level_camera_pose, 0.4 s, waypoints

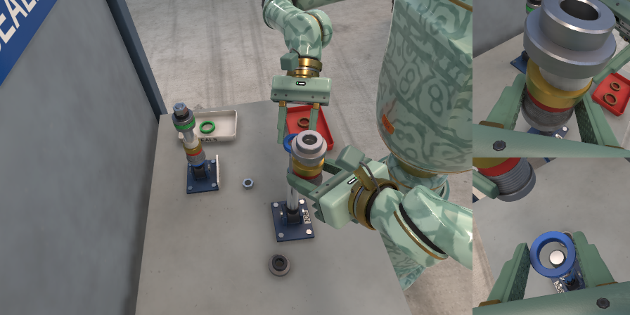R 63 472 430, -18 66 -73, -97 1 25, 46. L 70 444 328, -52 43 74, 82 0 57, 50. Base. Camera 1562, -9 76 64, 99 12 0
R516618357482566427403501525046 L518611332448543574582500557050 B500500500

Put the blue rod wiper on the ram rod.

R515644357482566427403501525036 L517611335448542574582500557039
